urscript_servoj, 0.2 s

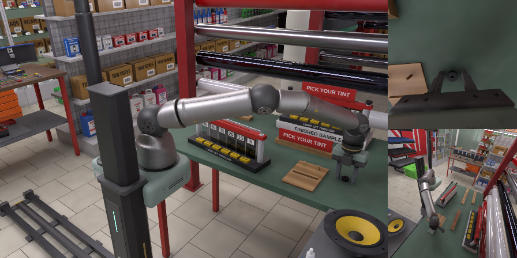R joints 66 71 32 51 -34 66 -39, 463 -557 14, 0 0 -100, 0 -100 0, 44. Torso joints 564. Base. Camera -654 -767 715, 69 58 -43, 63 -78 -4
servoj([1.1441, 1.2402, 0.5610, 0.8849, -0.5878, 1.1478, -0.6775])
rq_move(153)
set_torso([0.564])
set_base([0.000, 0.000, 0.0000])

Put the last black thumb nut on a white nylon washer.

rq_move(246)
